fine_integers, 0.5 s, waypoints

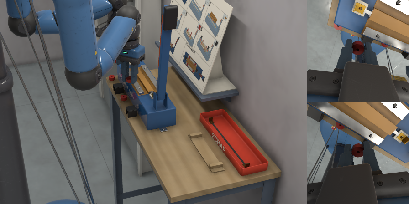R 341 8 117, 0 0 -100, 56 -83 0, 23. L 367 155 117, 0 0 -100, 4 -100 0, 23. Base. Camera -326 -1362 974, 41 74 -53, 88 -48 0
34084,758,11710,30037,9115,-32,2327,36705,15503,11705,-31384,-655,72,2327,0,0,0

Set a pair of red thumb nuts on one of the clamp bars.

35008,80,11781,24434,19730,-40,1304,37651,13834,11800,-31112,-4599,21,1251,-7,-9,-1
